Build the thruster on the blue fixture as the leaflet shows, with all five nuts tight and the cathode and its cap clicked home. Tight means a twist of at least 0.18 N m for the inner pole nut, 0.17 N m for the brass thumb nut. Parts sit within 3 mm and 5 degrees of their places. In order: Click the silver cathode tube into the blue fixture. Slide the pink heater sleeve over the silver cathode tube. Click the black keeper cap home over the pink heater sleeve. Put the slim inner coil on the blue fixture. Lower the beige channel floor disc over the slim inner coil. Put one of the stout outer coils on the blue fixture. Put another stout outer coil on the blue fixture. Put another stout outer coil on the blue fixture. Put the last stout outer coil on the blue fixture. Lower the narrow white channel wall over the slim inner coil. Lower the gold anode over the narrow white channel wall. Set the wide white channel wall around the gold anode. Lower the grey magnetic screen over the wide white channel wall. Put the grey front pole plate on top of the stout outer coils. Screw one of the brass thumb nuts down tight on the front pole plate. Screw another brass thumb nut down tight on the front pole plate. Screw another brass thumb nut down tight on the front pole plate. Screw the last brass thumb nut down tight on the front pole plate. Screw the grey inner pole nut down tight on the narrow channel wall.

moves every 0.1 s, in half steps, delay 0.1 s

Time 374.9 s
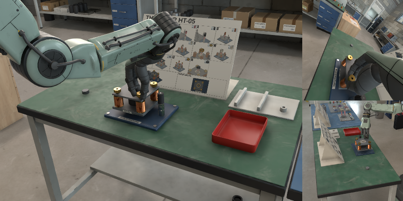C529 R485615476500600499457501590017t520539648i531574650m509576650r487549578e437557392

R500500500501572498500r500500497
R500500500501570498500r500500497
R500500500501566498500r500500497
R500500500501560498500t500515495r500501497
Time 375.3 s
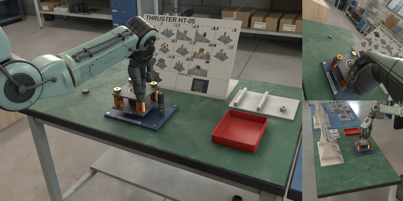C529 R485615476500600500512500599015t521540648i530574650m508575650r487549574e425561384

R500498500501558498500r500501497
R500498500500556500500
R500500500500554500500r500501497
R500500500501554498500
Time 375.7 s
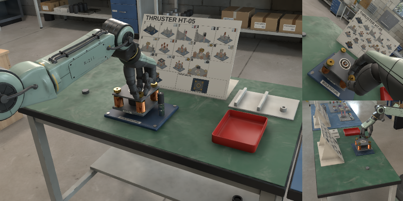C529 R484615476500600500553501585015t521540648i530574650m508575650r487550571e419563381

R500498500501556498500
R500498500500556500500t499515496r500501498
R500500500500556500500
R500500500500558500500
